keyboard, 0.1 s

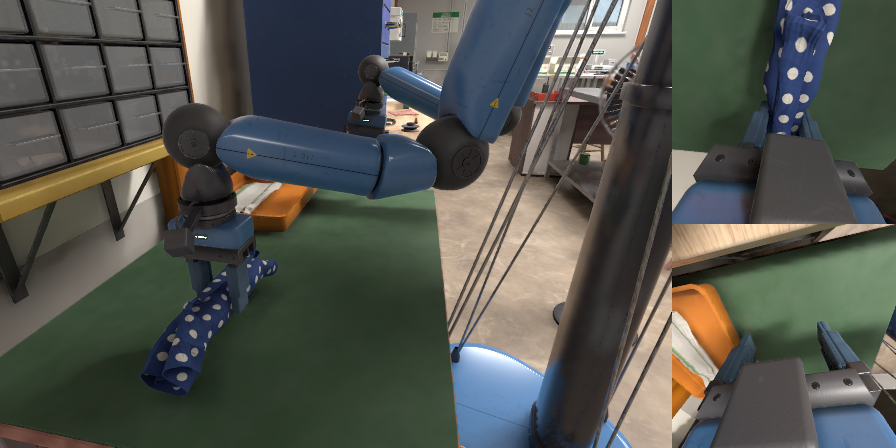R 71 260 1016, -10 99 2, 98 10 -20, 90. L -160 309 440, 0 100 0, 97 0 -24, 41. Base. Camera 1129, 0 41 91, 100 1 0

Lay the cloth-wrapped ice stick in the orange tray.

L> d1 r6 w22 x13
